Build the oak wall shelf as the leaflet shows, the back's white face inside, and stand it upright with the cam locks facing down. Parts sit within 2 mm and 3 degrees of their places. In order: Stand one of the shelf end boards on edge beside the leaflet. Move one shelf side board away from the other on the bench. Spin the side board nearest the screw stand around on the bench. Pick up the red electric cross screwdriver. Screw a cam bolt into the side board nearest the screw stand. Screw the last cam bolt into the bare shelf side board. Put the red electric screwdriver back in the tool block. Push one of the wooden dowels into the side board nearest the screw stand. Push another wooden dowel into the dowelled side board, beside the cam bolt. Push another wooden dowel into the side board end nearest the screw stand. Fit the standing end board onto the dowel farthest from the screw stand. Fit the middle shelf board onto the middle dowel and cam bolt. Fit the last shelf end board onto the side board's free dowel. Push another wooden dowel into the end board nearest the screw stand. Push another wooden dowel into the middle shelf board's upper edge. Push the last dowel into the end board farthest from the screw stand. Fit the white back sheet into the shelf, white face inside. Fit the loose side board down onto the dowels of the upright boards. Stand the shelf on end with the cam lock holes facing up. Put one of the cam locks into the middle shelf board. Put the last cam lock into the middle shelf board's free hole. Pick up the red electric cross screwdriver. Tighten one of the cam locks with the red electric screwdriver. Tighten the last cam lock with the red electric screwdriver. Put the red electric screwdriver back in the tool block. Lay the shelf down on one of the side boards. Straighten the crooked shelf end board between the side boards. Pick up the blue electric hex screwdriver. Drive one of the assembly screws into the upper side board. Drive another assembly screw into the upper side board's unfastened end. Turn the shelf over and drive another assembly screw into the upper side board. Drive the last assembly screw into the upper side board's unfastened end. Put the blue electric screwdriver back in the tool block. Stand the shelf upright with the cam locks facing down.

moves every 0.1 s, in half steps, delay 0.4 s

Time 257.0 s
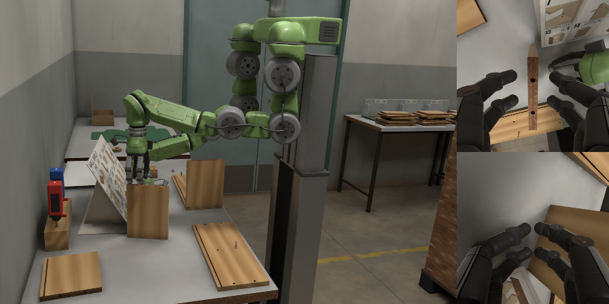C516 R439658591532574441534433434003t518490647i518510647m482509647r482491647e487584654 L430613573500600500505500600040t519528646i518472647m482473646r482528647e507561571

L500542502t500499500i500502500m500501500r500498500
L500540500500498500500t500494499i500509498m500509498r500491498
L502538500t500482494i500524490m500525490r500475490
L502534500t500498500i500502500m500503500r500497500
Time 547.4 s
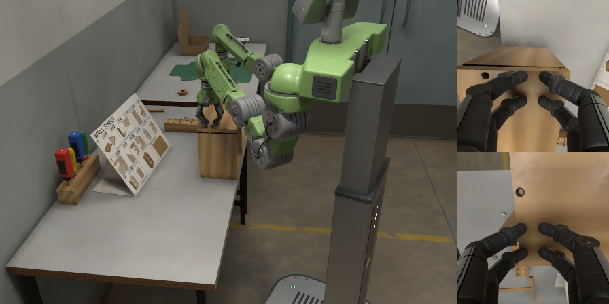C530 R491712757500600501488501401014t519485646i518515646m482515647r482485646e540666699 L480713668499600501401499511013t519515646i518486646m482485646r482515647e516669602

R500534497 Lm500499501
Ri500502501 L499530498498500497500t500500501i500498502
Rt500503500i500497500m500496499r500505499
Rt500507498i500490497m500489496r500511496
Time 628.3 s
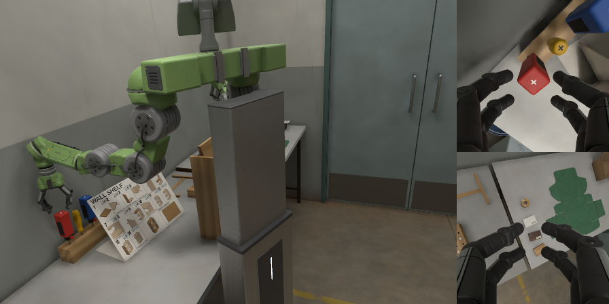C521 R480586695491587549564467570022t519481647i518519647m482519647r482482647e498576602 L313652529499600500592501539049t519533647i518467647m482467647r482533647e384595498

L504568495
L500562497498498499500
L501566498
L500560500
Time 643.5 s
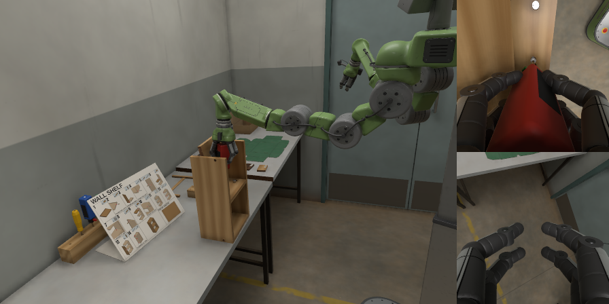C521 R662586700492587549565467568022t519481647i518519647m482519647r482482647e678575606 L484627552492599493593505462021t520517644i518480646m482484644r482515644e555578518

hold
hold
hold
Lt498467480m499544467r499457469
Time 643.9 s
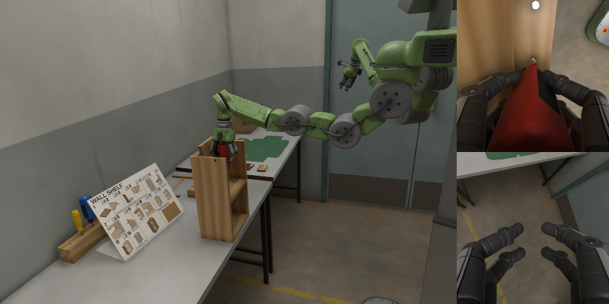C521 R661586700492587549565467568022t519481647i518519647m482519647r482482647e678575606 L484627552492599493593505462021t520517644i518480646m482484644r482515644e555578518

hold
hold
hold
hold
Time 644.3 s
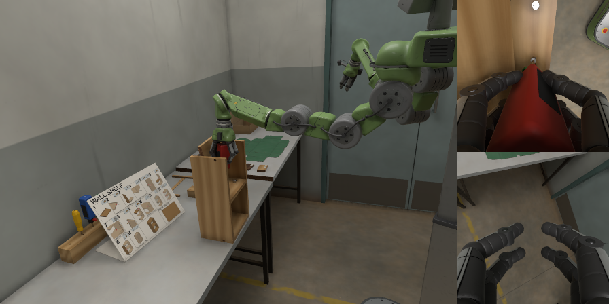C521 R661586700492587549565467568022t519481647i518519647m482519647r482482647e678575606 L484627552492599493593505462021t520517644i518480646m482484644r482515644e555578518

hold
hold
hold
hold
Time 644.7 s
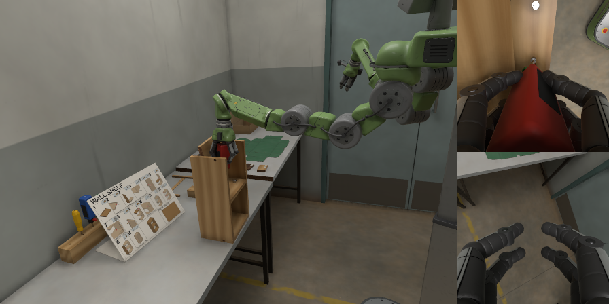C521 R661586700492587549565467568022t519481647i518519647m482519647r482482647e678575606 L484627552492599493593505462021t520517644i518480646m482484644r482515644e555578518

hold
hold
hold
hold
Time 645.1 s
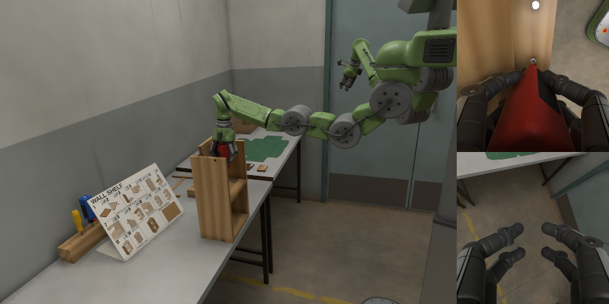C521 R661586700492587549565467568022t519481647i518519647m482519647r482482647e678575606 L484627552492599493593505462021t520517644i518480646m482484644r482515644e555578518

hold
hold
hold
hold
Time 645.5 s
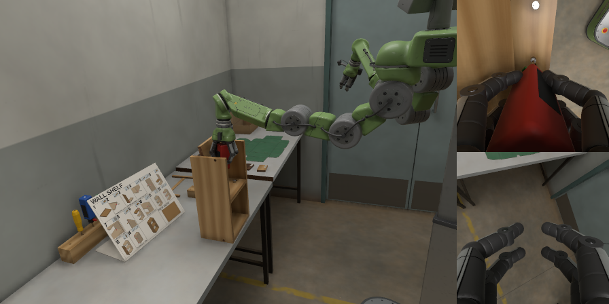C521 R661586700492587549565467568022t519481647i518519647m482519647r482482647e678575606 L484627552492599493593505462021t520517644i518480646m482484644r482515644e555578518

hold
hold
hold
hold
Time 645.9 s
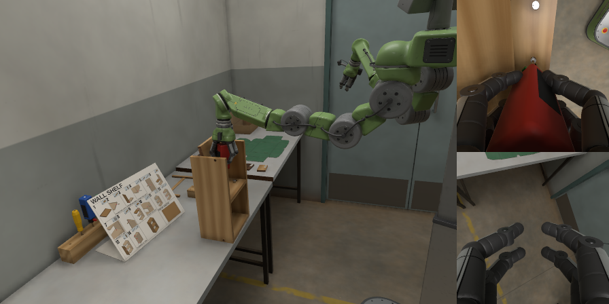C521 R661586700492587549565467568022t519481647i518519647m482519647r482482647e678575606 L484627552492599493593505462021t520517644i518480646m482484644r482515644e555578518

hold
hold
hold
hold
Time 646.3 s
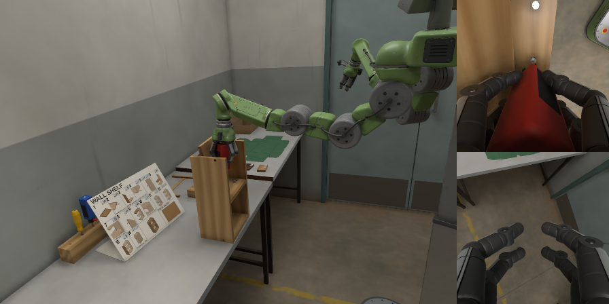C521 R661586700492587549565467568022t519481647i518519647m482519647r482482647e678575606 L484627552492599493593505462021t520517644i518480646m482484644r482515644e555578518

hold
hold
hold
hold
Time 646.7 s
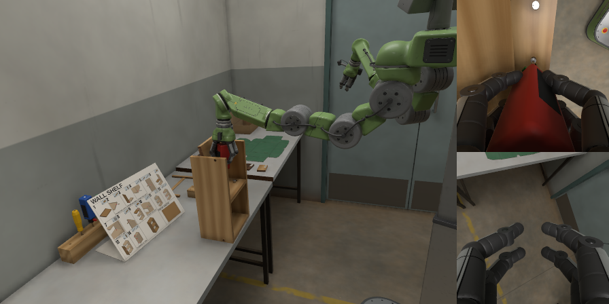C521 R661586700492587549565467568022t519481647i518519647m482519647r482482647e678575606 L484627552492599493593505462021t520517644i518480646m482484644r482515644e555578518

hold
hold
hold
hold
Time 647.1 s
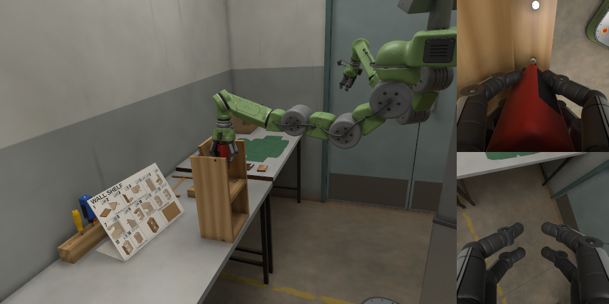C521 R661586700492587549565467568022t519481647i518519647m482519647r482482647e678575606 L484627552492599493593505462021t520517644i518480646m482484644r482515644e555578518

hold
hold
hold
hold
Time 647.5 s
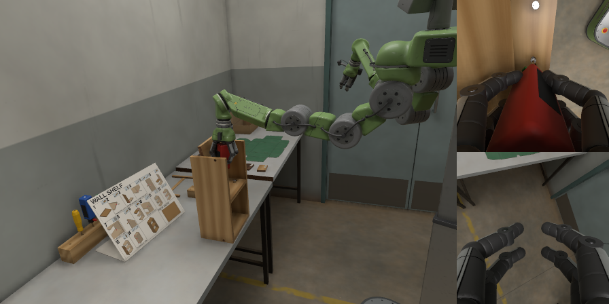C521 R661586700492587549565467568022t519481647i518519647m482519647r482482647e678575606 L484627552492599493593505462021t520517644i518480646m482484644r482515644e555578518

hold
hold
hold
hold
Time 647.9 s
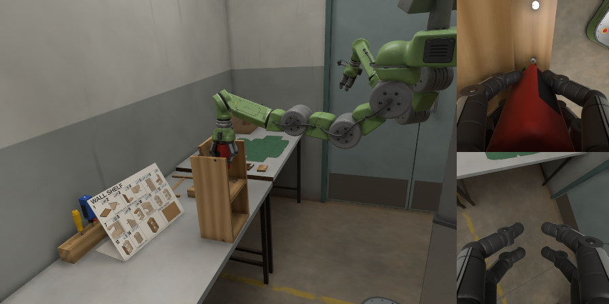C521 R661586700492587549565467568022t519481647i518519647m482519647r482482647e678575606 L484627552492599493593505462021t520517644i518480646m482484644r482515644e555578518

L501500493
L499500492
L500500490
L499500489
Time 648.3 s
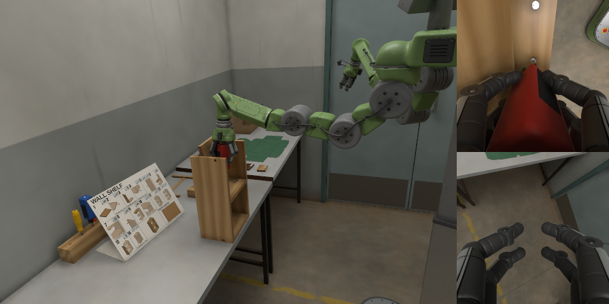C521 R661586700492587549565467568022t519481647i518519647m482519647r482482647e678575606 L484627552492599493593505462021t520517644i518480646m482484644r482515644e555578518

L497500490
L497500490
L499500489
L499500489
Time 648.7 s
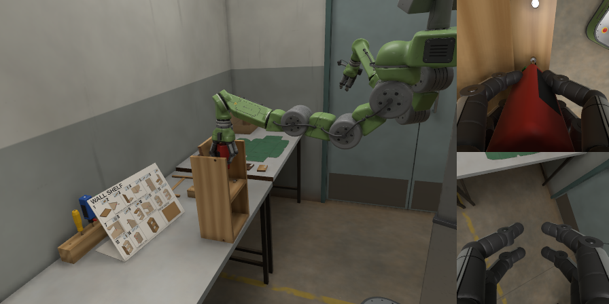C521 R661586700492587549565467568022t519481647i518519647m482519647r482482647e678575606 L484627551492599493592505462021t520517644i518480646m482484644r482515644e555579517

L497500490
L499500492
L500500490
L500500490
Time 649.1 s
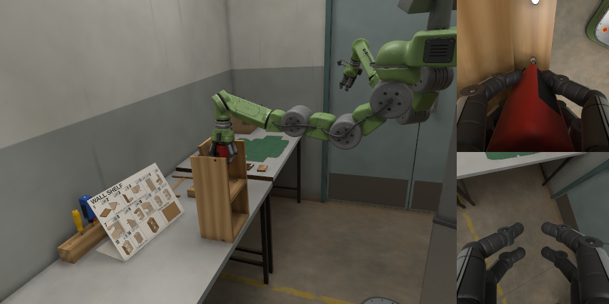C521 R661586700492587549565467568022t519481647i518519647m482519647r482482647e678575606 L484627550492599493592505462021t520517644i518480646m482484644r482515644e555579516

L499502492
L501504493
L502506497
L501508498
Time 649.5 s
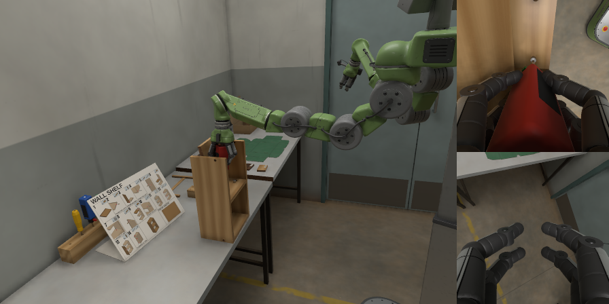C521 R661586700492587549565467568022t519481647i518519647m482519647r482482647e678575606 L483627548492599493593505462021t520517644i518480646m482484644r482515644e555579516

L501510498
L501512498
L500502497
hold
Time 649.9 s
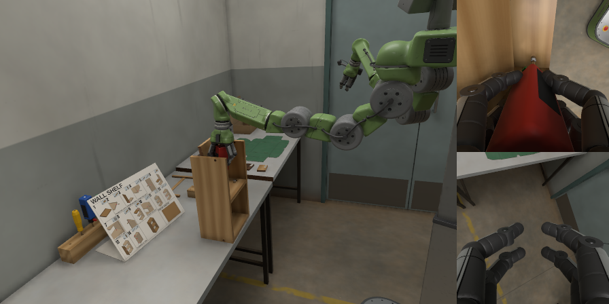C521 R662586700492587549565467568022t519481647i518519647m482519647r482482647e678575606 L483627548492599493593505462021t520517644i518480646m482484644r482515644e554579515

hold
hold
L502496497
L501500498
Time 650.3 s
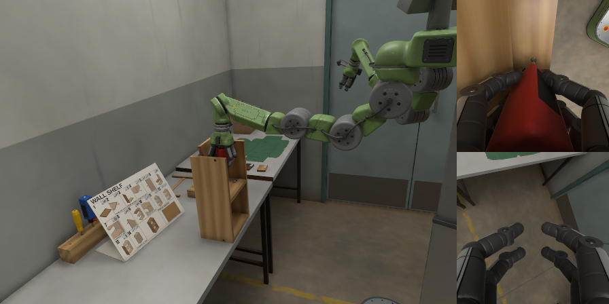C521 R661586700492587549565467568022t519481647i518519647m482519647r482482647e678575606 L482630548492599493593504462021t520517644i518480646m482484644r482515644e554580515

L501502498
L502502497
L502504497
L501506496
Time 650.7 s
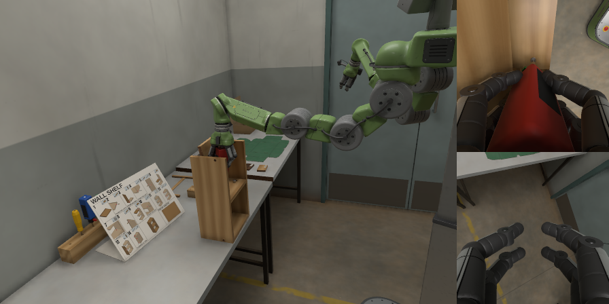C521 R661586700492587549565467568022t519481647i518519647m482519647r482482647e678575606 L483630548492599493592505462021t520517644i518480646m482484644r482515644e555580515

L500508497
L500510497
hold
hold
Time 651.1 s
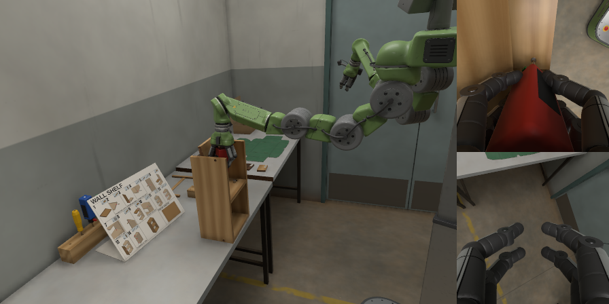C521 R662586700492587549565467568022t519481647i518519647m482519647r482482647e678575606 L483630548492599493592505462021t520517644i518480646m482484644r482515644e554580515

hold
hold
hold
hold
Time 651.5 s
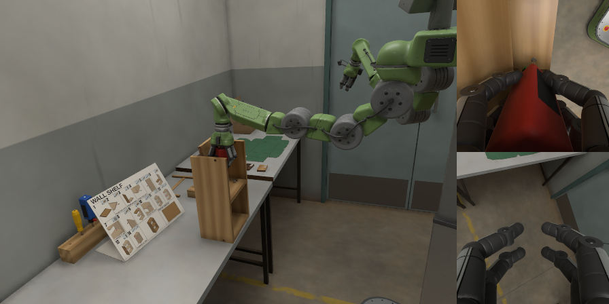C521 R662586700492587549565468568022t519481647i518519647m482519647r482482647e678575606 L483630548492599493593505462021t520517644i518480646m482484644r482515644e554580515

hold
hold
hold
hold
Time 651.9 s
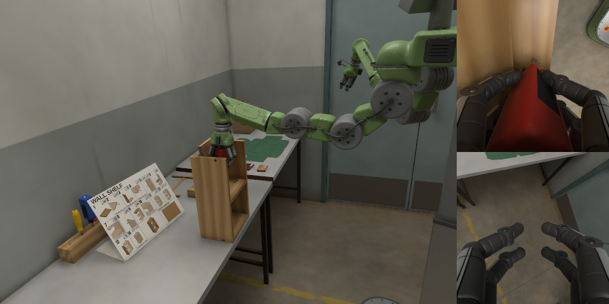C521 R662586700492587549565468568022t519481647i518519647m482519647r482482647e678575606 L483630548492599493593505463021t520517644i518480646m482484644r482515644e554580515

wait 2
L502504497
L502500497
L502498497t499467481i499549464m499544467r499457469
hold
L502498497500496500500
L502498497500490500500
L502494497
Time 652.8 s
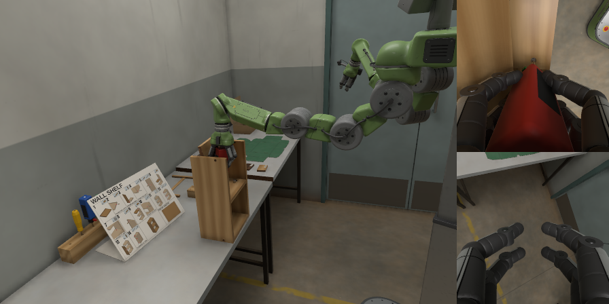C521 R661586700492587549565467568022t519481647i518519647m482519647r482482647e678575606 L483630548492599493593505463021t520517644i518480646m482484644r482515644e554580515

L502490497
L502484497
L504478498
L504472498e498490503
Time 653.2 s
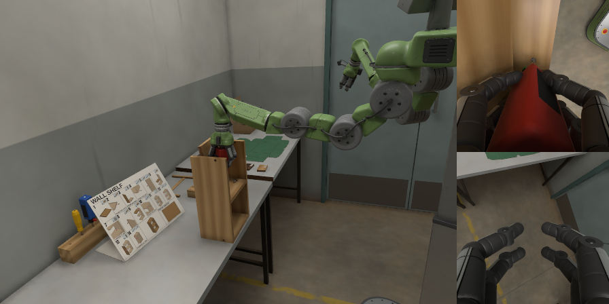C521 R661586700492587549565467568022t519481647i518519647m482519647r482482647e678575606 L483630548493599492594504467021t520517644i518480645m482484644r482515644e554580515

L506468499
L503466502501506498500
L502468504502510497500
L502480501
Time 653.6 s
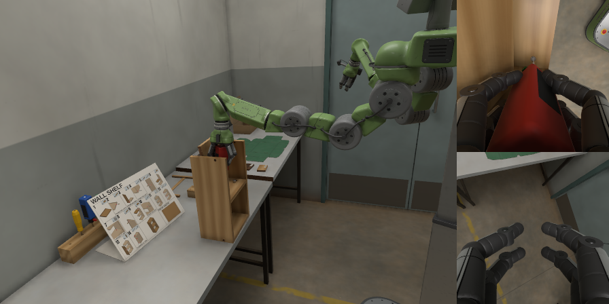C521 R661586700492587549565467568022t519481647i518519647m482519647r482482647e678575606 L483627548493599492594504467021t520517644i518480645m482484644r482515644e554578515

hold
hold
hold
L504506495502502501500
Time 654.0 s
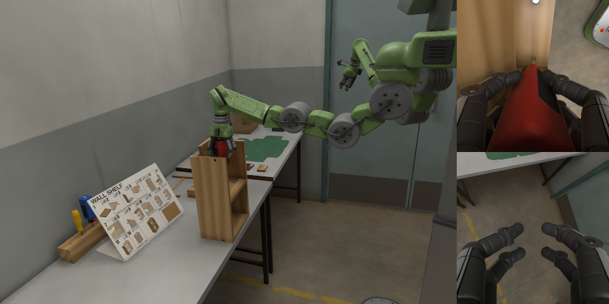C521 R661586700492587549565467568022t519481647i518519647m482519647r482482647e678576606 L483621549493600493593504463021t520517644i518480645m482484644r482515644e554575516

L504516495
L504522495499500502500
L504520495499500502500
L504520495
L502518494500502503500
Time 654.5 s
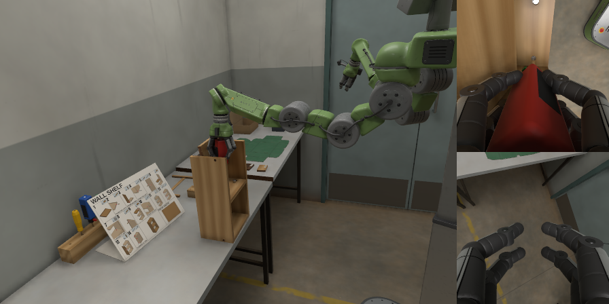C521 R661586700492587549565467568022t519481647i518519647m482519647r482482647e678576606 L483621549493600494592504462021t520517644i518480645m482484644r482515644e553575516

L502510494
hold
hold
hold
